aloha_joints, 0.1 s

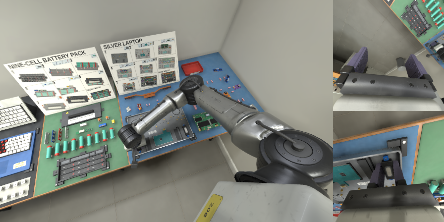R joints 61 27 -92 107 60 -83 -68, 413 -62 24, 0 0 -100, 50 86 0, 25. L joints 125 60 -112 93 107 -98 31, 511 403 417, 0 0 -100, 0 -100 0, 94. Torso joints 384. Base. Head -48 62. Camera 203 -48 694, 31 -35 -88, -74 -67 0
[2.181, 1.046, -1.950, 1.626, 1.875, -1.712, 0.545, 1.00, 1.061, 0.471, -1.612, 1.865, 1.055, -1.453, -1.181, 0.27, 0.384, 0.000, 0.000, 0.000, -0.838, 1.081]

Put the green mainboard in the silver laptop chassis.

[2.181, 1.046, -1.950, 1.627, 1.875, -1.712, 0.546, 1.00, 1.096, 0.503, -1.588, 1.935, 1.093, -1.495, -1.161, 0.27, 0.384, 0.000, 0.000, 0.000, -0.837, 1.081]
